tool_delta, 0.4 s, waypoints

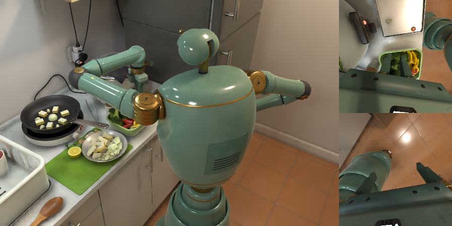R 391 1158 1252, 0 100 0, 91 0 41, 110. L -139 859 1261, 0 100 -1, 57 -1 -82, 24. Base. Camera 1869, 1 61 79, 100 -1 0

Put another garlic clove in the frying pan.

R500500500500500500500 L619487527500501448500 B500500500
